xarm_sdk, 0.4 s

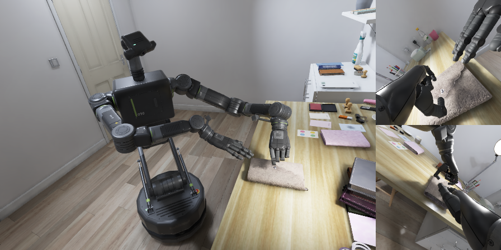R 450 292 57, 13 15 -98, 67 72 20, 28, tips 56 104 74, 26 140 101, 4 153 102, -18 145 98, -39 121 88. L 572 436 57, 17 -10 -98, -74 65 -19, 29, tips 16 -16 107, 16 -78 107, 6 -44 74, -10 -40 66, -21 -39 60. Camera 1098 -30 634, -86 20 -47, 31 94 -15
right.set_servo_cartesian([450.2, 291.9, 57.2, 168.6, -0.5, 137.0])
right.set_gripper_position(248)
right.move_thumb(56.0, 103.6, 74.2)
right.move_index(26.1, 140.0, 101.3)
right.move_middle(4.0, 153.2, 102.1)
right.move_ring(-17.6, 145.2, 97.5)
right.move_little(-39.4, 120.9, 87.9)
left.set_servo_cartesian([571.6, 435.7, 56.9, -168.8, 1.9, -131.0])
left.set_gripper_position(259)
left.move_thumb(15.7, -16.5, 106.9)
left.move_index(15.9, -78.0, 107.2)
left.move_middle(6.1, -43.5, 74.0)
left.move_ring(-10.1, -40.3, 66.1)
left.move_little(-21.3, -39.3, 59.7)

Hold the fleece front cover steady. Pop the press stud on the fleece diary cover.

right.set_servo_cartesian([441.1, 324.0, 21.6, 166.8, 0.0, 142.9])
right.move_thumb(55.3, 104.0, 74.3)
right.move_index(26.4, 142.7, 97.6)
right.move_middle(4.4, 153.1, 102.3)
right.move_ring(-17.4, 144.4, 97.4)
right.move_little(-40.0, 123.0, 85.1)
left.set_servo_cartesian([573.2, 441.4, 53.2, -167.7, 0.1, -130.9])
left.set_gripper_position(260)
left.move_thumb(15.3, -15.7, 107.0)
left.move_index(16.1, -78.2, 107.0)
left.move_middle(6.1, -43.5, 74.1)
left.move_little(-21.0, -39.3, 59.8)
